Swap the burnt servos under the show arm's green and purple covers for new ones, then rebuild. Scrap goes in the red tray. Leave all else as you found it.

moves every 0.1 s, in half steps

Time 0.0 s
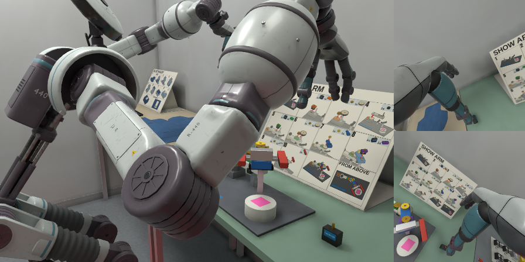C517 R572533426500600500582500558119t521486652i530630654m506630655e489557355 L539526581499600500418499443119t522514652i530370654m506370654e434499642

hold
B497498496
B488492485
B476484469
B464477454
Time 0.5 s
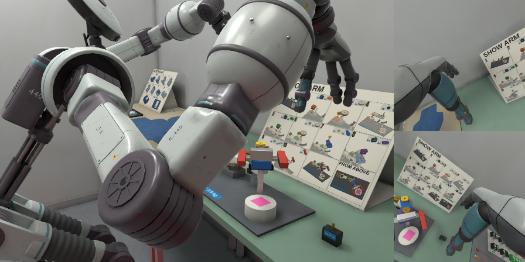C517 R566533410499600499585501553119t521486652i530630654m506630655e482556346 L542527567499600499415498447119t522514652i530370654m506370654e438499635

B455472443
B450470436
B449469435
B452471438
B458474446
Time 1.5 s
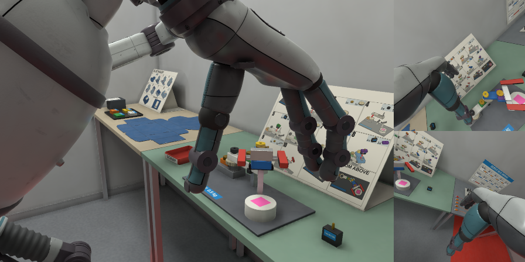C517 R516534326500600501596500527119t521486652i530630654m506630655e415557288 L538526483499600501404500474119t522514652i530370654m506370654e461499576

hold
hold
hold
hold
hold
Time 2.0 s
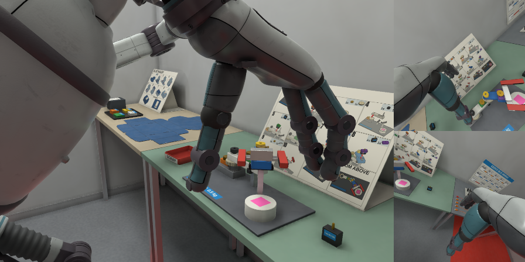C517 R517534327500600500596500527119t521486652i530630654m506630655e415557288 L539526484499600500403499474119t522514652i530370654m506370654e461499576

hold
hold
hold
Lm500501500
Li498500500m500518500
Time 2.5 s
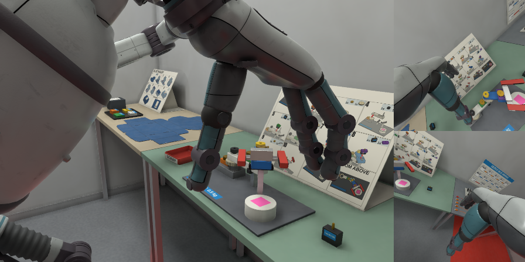C517 R517533327500600500596500527119t521486652i530630654m506630655e415557288 L539526484499600500404499474119t522514652i530370654m506371654e461499576

Li495500500m501556481
Li493500499m502565457
Li494500499m502548444
Lm502519461
hold
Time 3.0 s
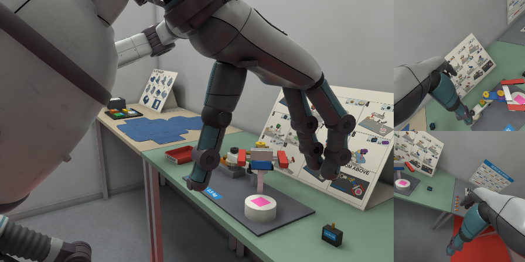C517 R517533327500600500596500527119t521486652i530630654m506630655e415557288 L539526484499600500404499474086t522514652i522371653m508445596e461499576

Lm500501495
hold
Lm500500499
Ri499500500m500492500
Ri496500500m500468494
Ri493500499m501439471
Ri493500499m502438446
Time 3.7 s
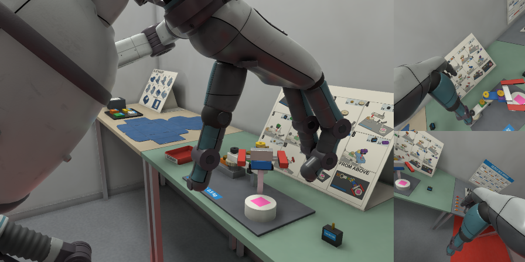C517 R517533327500600500596500527103t521486652i526629653m506591645e415557288 L539526484499600500404499474086t522514652i522371653m508445593e461499576

Rm502464454
hold
Rm501497491
Rm501499493
hold
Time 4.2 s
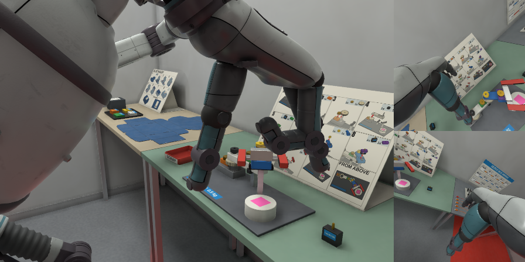C517 R517533327500600500596500527085t521486652i521629653m509554595e415557288 L539526484499600500404499474086t522514652i522371653m508445593e461499576

hold
Ri500498501 Lt500497501i500503501
Rt500504501i500489502 L501504498i500502501
R500498500t500507502i500486502 L501510494500502500500t500499500i500504501
Rt500509501i500487501 L502520489500506500500t500497501i500503501
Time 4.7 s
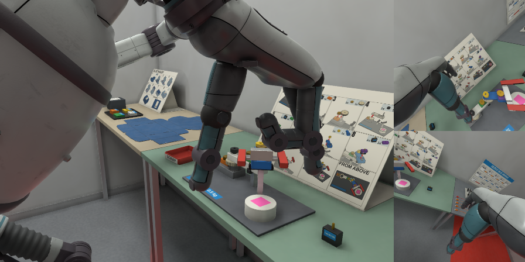C517 R517533327500600500596500527076t522490653i521618655m509554593e415557288 L539527483499600500403499474081t522511653i522373654m508445593e461500576

Rt500510501i500490500 L503526483500508500500i500505501
Rt500510500i500490500 L505536477500510500500t500497501
Rt500510500i500490500 L504544470501512498500t500491502i500510502m500500498
Rt500509500i500490500 L505552468499514497500t499500500i500501500m500500499
Rt500509500i500489500 L505554468498514499500t500499499i500502499e509524496
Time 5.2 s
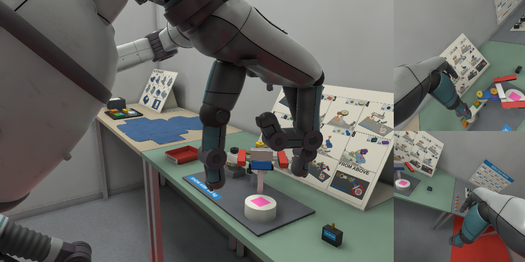C517 R517533327500600500596500527051t522506654i521602655m509554593e416556288 L540537477500600501401500484071t522505654i522382656m508445592e464506575

Rt500509500i500496500 L507556469498514499500t500500499i500501499m500500501e509524496
Rt500509500i500496500 L505554468498514499500t500497500i500504500e513528494
Rt500509500 L506554466498516499500t500496500
Rt500501499i500494499 L506554466501516498500t500494500i500504500
Rt500515498i502482497m500500497 L506554466501514498500t500497500i500504500
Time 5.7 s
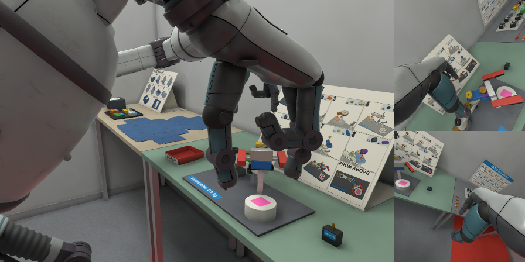C517 R517533327500600500596500527035t522518654i522594655m509554593e416557288 L541549470500600500400500495066t522502654i522385655m508445593e467513573

Rt500501500i500501500m499500500 L504554467498514499500t500496500i500504500
Rt500503500i500502501m500500501 L505554468498514499500i500504500
Rt500497500i499509501 L505554468498516499500t500496500i500504500e510530492
Ri499504500 L505552468499514497500i499504500e510524487
L504548470499512497500t499496500i499504500
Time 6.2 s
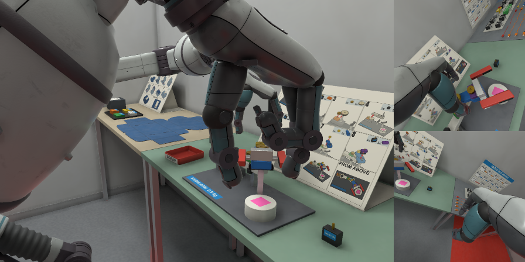C517 R517533327500600500596500527030t522523653i522593655m509554593e416557288 L543564461501600500400501509056t522496654i522393655m508445593e470521570

L504540474498512499500t500493500i500504500
L504536482500510500500t500491500i501504500
L503524488500506500500t500495500i500501500
L501514491t500490499i501514499m500500498
L500504496498502499500t500502500i500501500m500501500
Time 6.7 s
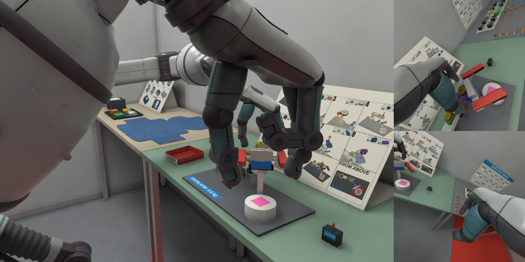C517 R517533327500600500596500527031t522522653i521594655m509554593e415556288 L544572456502600500401502516042t522486654i522400655m508445592e472526568

Lt500500499i500499500m500500501
Lt499500500m500500501
Lt500498500
Lt500499500
L500508500t500499500
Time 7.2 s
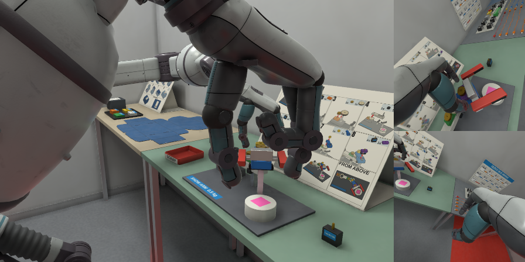C517 R517533327500600500596500527031t522522653i521594655m509554593e415556288 L544572456502600499401502517042t522485653i522400655m508446593e472526568

L501520498t500492500i500508500m500500499
L499530497t500499500i500501500m501500500
L499532497t500497500i500503500m500500501e502508497
L500524500t500496500i500504500m500500501e501504498
L500510500t500496500e501502498
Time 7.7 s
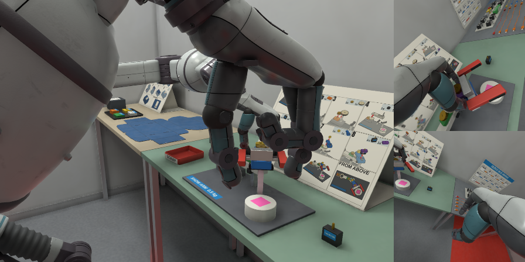C517 R517533327500600500596500527031t522522653i521594655m509554593e415556288 L544579455502600500401502517032t521478653i522406655m509446593e472529568

Lt500496500i500505500
Lt500496500i501505500
L500500500t500496500i501505500
Lt500496500i500501500
Lt501494499i501507499m500500499
Lt501483496i502518496m500500496
Lt502473493i504529492
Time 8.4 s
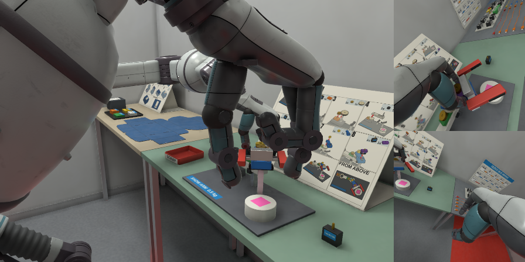C517 R517533327500600500596500527031t522522653i521594655m509554593e416556288 L544579455502600499401502517025t521473653i522410655m509446592e472529568

Lt503471492i505531491m500500496
Lt503471492i505531491m500500496
Lm500500496
L500492500m500500496
L500486500m500500496
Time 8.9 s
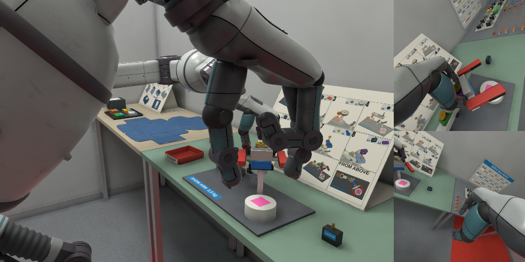C517 R517533327500600500596500527031t522522653i521594655m509554593e415557288 L544578455502600500401502517024t521473653i522411655m509446585e472529568

L500482500
L498482499m500500496
L498490499
hold
Lm500499498
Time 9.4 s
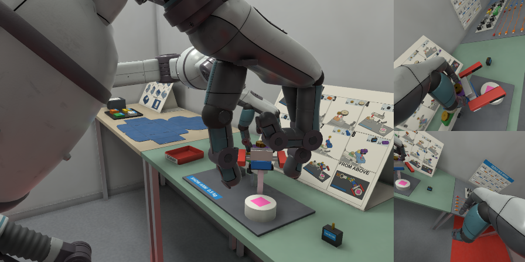C517 R517533327500600500596500527031t522522653i521594655m509554593e415556288 L544575455502600499401502517024t521473653i522411654m509445580e472528568

hold
hold
L500494500t502477495i504525494
L502486501t501482496i502519496
L501474503t501486497i502516497
L497466505t501489498i502513498
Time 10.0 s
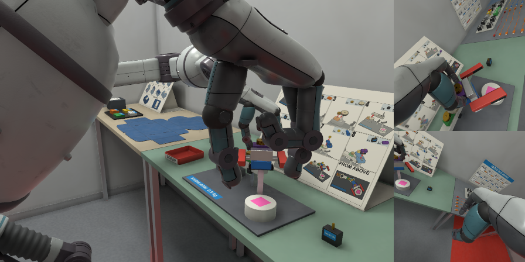C517 R517533327500600500596500527031t522522653i521594655m509554593e416557288 L544573456502600499401502517025t521473653i522411655m509444578e472526568

L485462517t501490498i502512498
L470468531t500491499i501510498e480478530
L452492552t501492499i501509498e463492557
L438516567t501493499i501508499e450508575
L431538575501502503500e443520578
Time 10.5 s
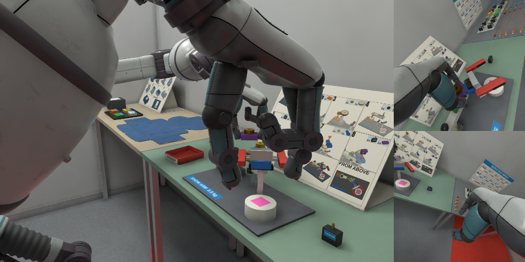C517 R517533327500600500596500527031t522522653i521594655m509554593e416557288 L535569465503600499401503517027t521475653i522411655m509444578e465524578

L431544575i501507499e439524577
L433550572t500493499e437528572
L434552570m500500501e434530570
L435556568e431532568
L438560567t500494499i500506499e429536562
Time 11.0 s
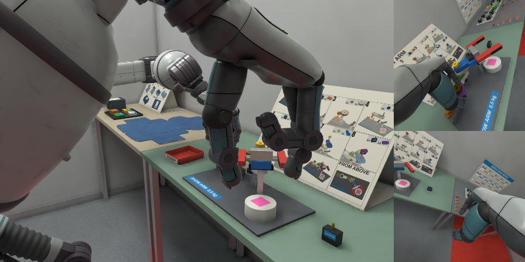C517 R517533327500600500596500527031t522522653i521594655m509554593e415556288 L519579481502600500402502518027t521475653i522411655m509444579e448531597

L441568562m500500501e430538558
L446572558e430536553
L452582552i501506499e433544544
L460586543e441544535
L473582528e459544522
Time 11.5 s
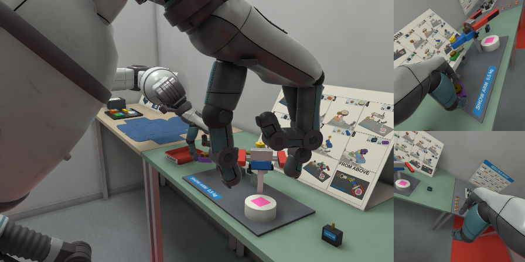C517 R517533327500600500596500527031t522522653i521594655m509554593e415556288 L504600497502600500402502518027t521475653i522411655m509444580e431542609

L484572514e478536510
L495548504e491524504
L499530502e497514501
L502516501
L500510500
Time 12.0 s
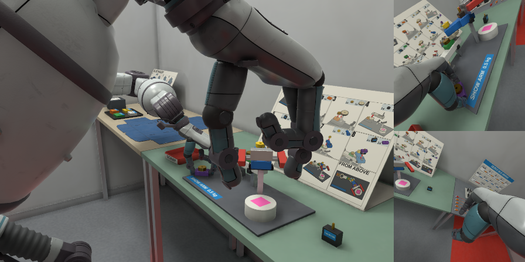C517 R517533327500600500596500527031t522522653i521594655m509554593e416557288 L502612499501600500402501518027t521475653i522411655m509444580e428548610

hold
hold
hold
L500502500t500497500i500503500
L499500502t501500500i500500501
Lt500501500i500499500
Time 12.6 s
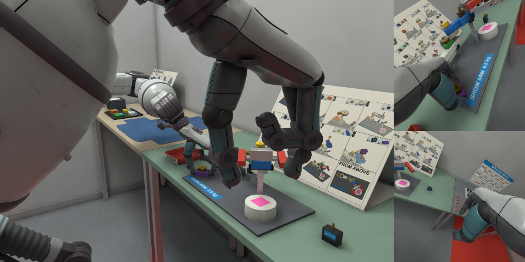C517 R517533327500600500596500527031t522522653i521594655m509554593e416557288 L502612499501600500402501518028t521475653i522409656m509444580e428548610

hold
L500500500t500501500i500500499
L500498500t500502500i500499500
L500484500t500506500i500495500m500500501
L500468500t500503500i500498500m500501504
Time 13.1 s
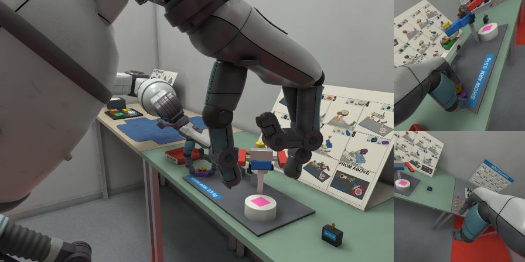C517 R517533327500600500596500527031t522522653i521594655m509554593e416557288 L502611499501600500402501518032t521478653i522407655m509444580e428548610

L502448497t500501500i500499500m500501507
L507434493t500499500m500500507e513460498
L517420480t500499500m500500507e529452487
L529410468m500500505e544448478
L541412455500500500500m500500504e560452464
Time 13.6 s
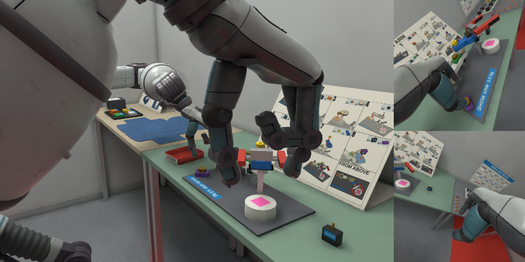C517 R517533327500600500596500527031t522522653i521594655m509554593e416556288 L506591495502600499402502518033t521479653i522406655m509446591e433538608

L549422446e569456453
L556432438e574462444
L561440434e575468438
L564448429501498498500e575470435
L567454428e573470427
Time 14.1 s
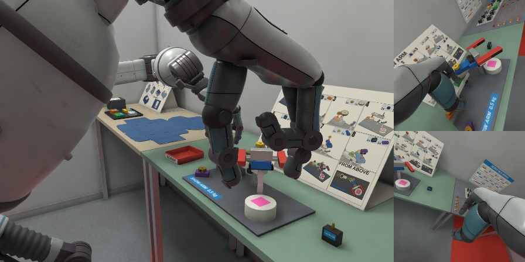C517 R517533327500600500596500527031t522522653i521594655m509554593e416557288 L521576478502600500401502517033t521479653i522406655m509445593e451529594

L568458427e567476428
L569462425e564478422
L570472423e561482420
L569480425499498497500e556484419
L557508437
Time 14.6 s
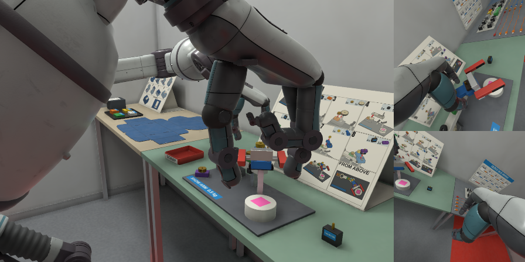C517 R517533327500600500596500527031t522522653i521594655m509554593e415556288 L539568460502600500401502516033t521479653i522406655m509445593e468523574

L544532454
L525544478
L510544495t500498500i500502500
L499534502t500495500i500506500
L497526501
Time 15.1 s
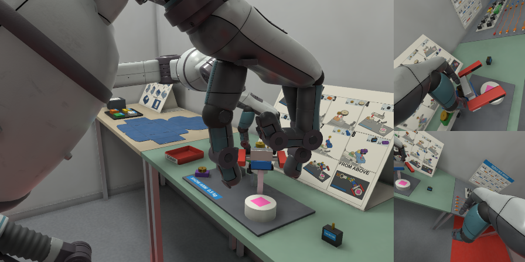C517 R517533327500600500596500527031t522522653i521594655m509554593e416557288 L544577455502600500401502516028t521476653i522410655m509445593e473528567

L500514500t500496500i500506500
L500506500t500496500i501506500
Li501506500
Lt500496500i500501500
Lt500495500
L500502500t500495500
Lt500495500
Lt500499499i500503499
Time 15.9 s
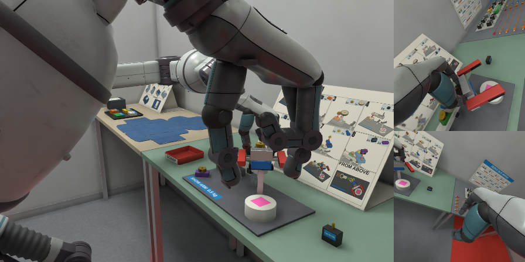C517 R517533327500600500596500527031t522522653i521594655m509554593e416557288 L543578455503600500401503516021t521470654i522412655m509445593e472530568

Lt500495499i501507499m500500499
Lt501491498i502511498m500500496
Lt501488498i502513498
L500498500t501490498i501511498m500500496e499492502
L500490500t501491498i501510498m500500496e499488502
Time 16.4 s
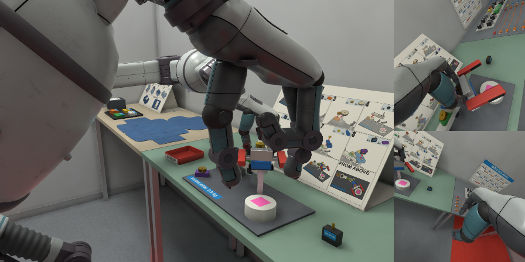C517 R517533327500600500596500527031t522522653i521594655m509554593e416557288 L544578455503600500401503516020t521470653i523414655m509445588e473529568

L500478500t501492499i501509498m500500496e498486503
L498462499i501508498m500500496e499478497
L493448507t500493499m500500496e495470504
L486438522m500500496e487468518
L474446547i501507499m500500497e471474543
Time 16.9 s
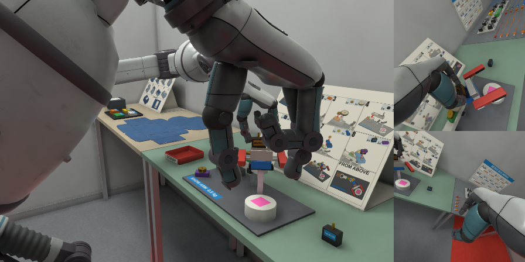C517 R517533327500600500596500527031t522522653i521594655m509554593e415557288 L542567458503600500401503516020t521470653i522414655m509445581e471523569

L459466575m500499498e452486571
L446496596e437502588
L444514604e428518594
L444526599e422522593
L445536598e418528588
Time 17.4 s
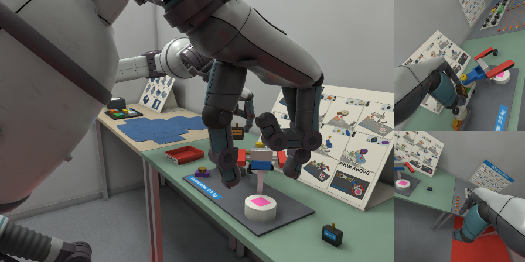C517 R517533327500600500596500527031t522522653i521594655m509554593e416557288 L530567479503600500401503516021t521470653i523414655m509444580e455525590

L446536596e412520582
L445542598e406524581
L446540596e403524574
L445542598e399526570
L446540596e392522565
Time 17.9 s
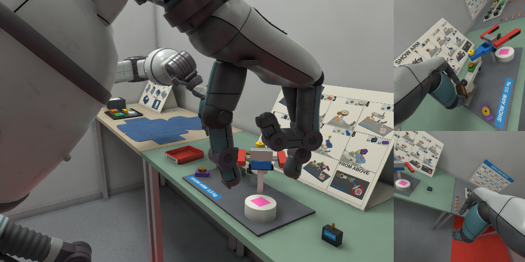C517 R517533327500600500596500527031t522522653i521594655m509554593e415557288 L516577503503600500401503516021t521470653i523414655m509444580e431531609

L446540596t501493499i501507499m500500501e385520561
L446540596e383518553
L445540598e376516549
L446540596e377514540
L446538596e371510534
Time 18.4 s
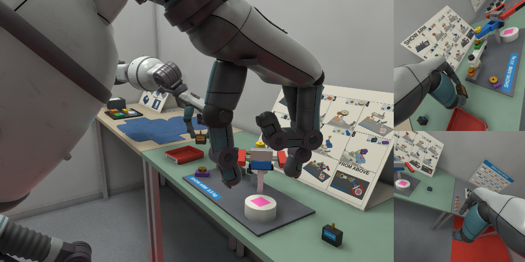C517 R517533327500600500596500527031t522522653i521594655m509554593e415557288 L500588530503600500401503516021t521470654i523414655m509444581e400535622

L445544593e373506528
L448542593
L459542575
L474536550
L487526525
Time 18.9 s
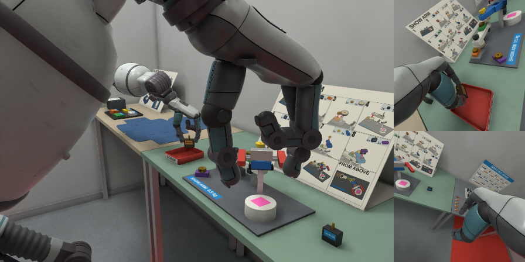C517 R517533327500600500596500527031t522522653i521594655m509554593e416557288 L489598548503600499401503516021t521470654i523414655m509444581e374537626

hold
hold
hold
hold
L500508500
L500518500
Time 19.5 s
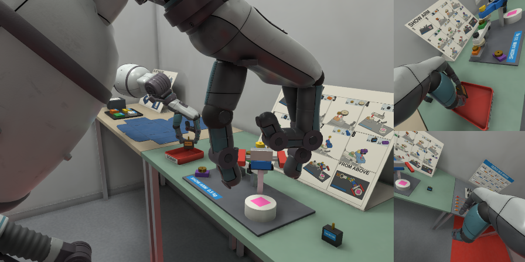C517 R517533327500600500596500527031t522522653i521594655m509554593e416557288 L489599549503600500401503516021t521470654i523414655m509444581e372537626

L500532500
L500542500
L500538500501500498500
L500526500
L498512499
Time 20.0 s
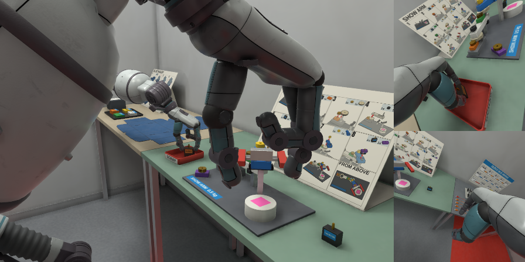C517 R517533327500600500596500527031t522522653i521594655m509554593e416557288 L489608549503600500401503516021t521470654i523414655m509444581e373540626

hold
hold
R507510511500506500500 L500502500t501497499i500503499
R518520525500512500500 Lt500499500i500501500
R533538546500522500500 Lt500501500i500499500
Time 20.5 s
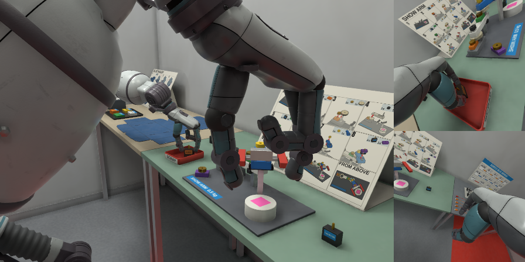C517 R518535329500600500597500523031t522522653i521594655m509554593e416556288 L489608549503600500401503516021t521470653i522413655m509444581e373540626

R544552562500532500500
R553564574499538497500 Lt500501500i500499500
R556568581499540497500 Lt500502500i500499500
R558568582499540497500 L500486500t500505500i499495500m500500501
R558568582499540497500 L500470500t500501500i500499500m500501504
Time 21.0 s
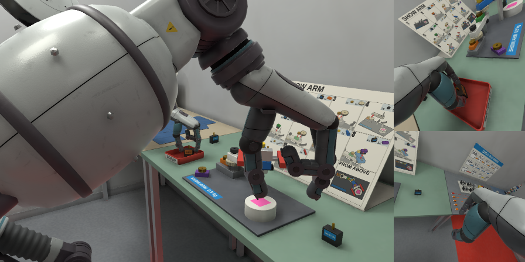C517 R530549345499600500600500495031t522522653i521594655m509554593e422548288 L489608549503600500401503516024t521472653i522411655m509444581e373540626

R558568582499540497500 L500454500t500501500i500500499m500501506
R558570582501540498500 L500446500t500499500m500500507
R559570583501542498500 L500436500m500500507e497478501
R559570583499542497500e606400541 L502424501e500474500
R557570584499542497500 L502418501e503474499
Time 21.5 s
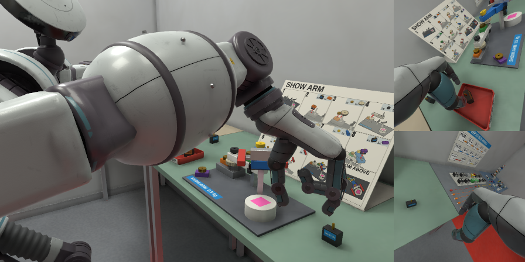C517 R546567367500600499590499456031t522522653i521594655m509554593e443524294 L489593549504600500401503516026t521474653i522410654m509445591e372535626

R557572584501540498500 L500420500m500500502
R559568583499540497500 L500426500
R559570580498540499500 L498440499
R558568582498542499500 L500458500
R556568581501542498500 L500474500
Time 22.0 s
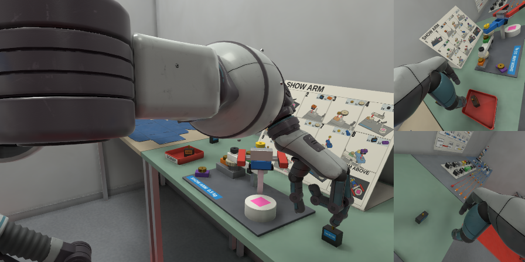C517 R559584386500600499571499430031t522522653i521594655m509554593e475507317 L489577549503600500401503516025t521474653i522410654m509445593e373532626

R554566577499540497500e606492611
R552562569498536499500e593510606 L500496500
R539546554498526499500e568514584
R525530536500518500500e541506556
R511512516e518504525
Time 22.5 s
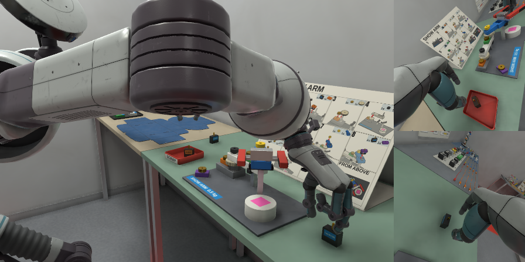C517 R571599404500600498546498411031t522522653i521594655m509554593e495507341 L489575549503600500401503516025t521474653i522410654m509445593e373531626

Re506504509
hold
hold
hold
hold
R510504504
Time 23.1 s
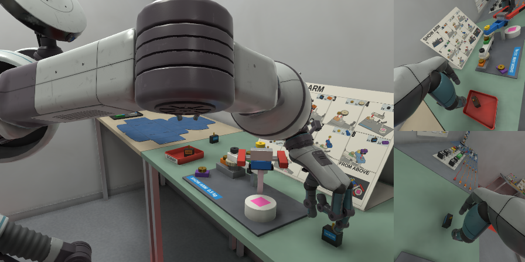C517 R572599405501600498545498411031t522522653i521594655m509554593e496508342 L489574549503600500401503516025t521474653i522410654m509445593e373531626

R518510504
R528526508
R531538507499502497500t500502500i500498500
R523540505t500505500i501495500
R511528502
